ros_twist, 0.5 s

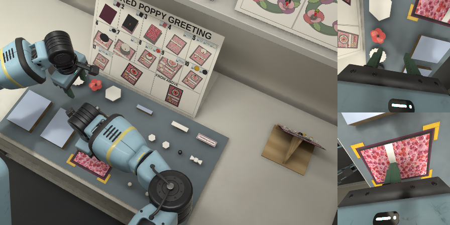R 442 5 30, 0 0 -100, 100 0 0, 0. L 569 163 81, -1 0 -100, -100 0 1, 59. Base. Camera 211 -362 1107, 37 20 -91, 48 -88 0

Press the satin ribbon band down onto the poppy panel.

right_twist: {linear: {x: 0.000, y: 0.000, z: -0.017}, angular: {x: 0.00, y: 0.00, z: 0.00}}
right_gripper: {position: 0.000}
left_twist: {linear: {x: 0.000, y: 0.000, z: 0.000}, angular: {x: 0.00, y: 0.00, z: 0.00}}
left_gripper: {position: 0.059}
cmd_vel: {linear: {x: 0.000, y: 0.000}, angular: {z: 0.000}}
